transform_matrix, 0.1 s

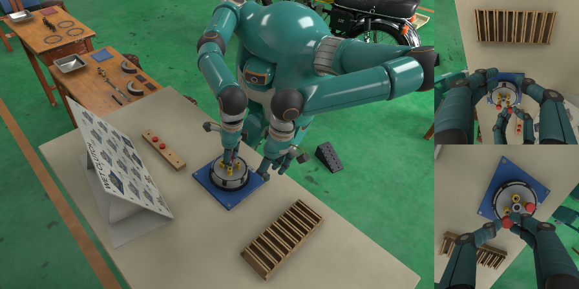R 447 200 151, -6 -5 -100, -83 -55 8, 10, tips 0 -15 145, 12 12 146, -12 12 147. L 427 348 205, -1 1 -100, 100 -1 -1, 27, tips 0 23 145, 12 -22 146, -12 -22 146. Base. Camera 882 630 848, -46 -52 -72, -76 65 1
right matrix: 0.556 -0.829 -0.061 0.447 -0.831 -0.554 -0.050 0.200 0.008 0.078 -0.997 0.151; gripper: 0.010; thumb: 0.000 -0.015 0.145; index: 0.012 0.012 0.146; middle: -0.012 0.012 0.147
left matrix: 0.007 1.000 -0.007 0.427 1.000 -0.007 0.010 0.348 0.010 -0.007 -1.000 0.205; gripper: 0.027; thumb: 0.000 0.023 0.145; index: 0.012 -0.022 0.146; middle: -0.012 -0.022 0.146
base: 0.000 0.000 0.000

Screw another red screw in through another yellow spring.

right matrix: 0.673 -0.738 -0.049 0.447 -0.740 -0.671 -0.056 0.201 0.008 0.074 -0.997 0.138; gripper: 0.000; thumb: 0.000 0.005 0.135; index: 0.012 -0.003 0.140; middle: -0.012 -0.005 0.139
left matrix: 0.007 1.000 -0.006 0.427 1.000 -0.007 0.010 0.348 0.010 -0.007 -1.000 0.205; gripper: 0.028; thumb: 0.000 0.024 0.145; middle: -0.012 -0.021 0.146
